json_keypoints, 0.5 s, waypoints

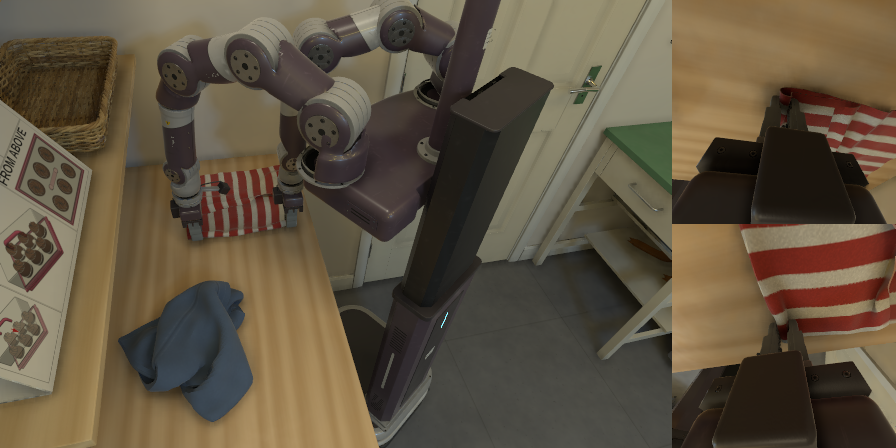R 268 101 857, 1 1 -100, 84 -55 0, 15. L 401 314 857, 0 0 -100, 84 -54 0, 14. Base. Camera -371 703 1755, 43 -55 -72, -73 -68 7
{"right": {"points": [266.8, 100.0, 977.4, 253.2, 110.5, 857.4, 282.1, 91.6, 857.4]}, "left": {"points": [401.7, 314.5, 977.2, 415.7, 304.8, 857.2, 387.2, 323.0, 857.2]}, "base": [0.0, 0.0, 0.000]}

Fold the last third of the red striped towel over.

{"right": {"points": [266.6, 100.0, 977.0, 256.9, 107.6, 857.0, 277.5, 94.1, 857.0]}, "left": {"points": [402.0, 313.6, 977.0, 411.9, 306.3, 857.0, 391.4, 319.4, 857.0]}, "base": [0.1, 0.1, 0.000]}
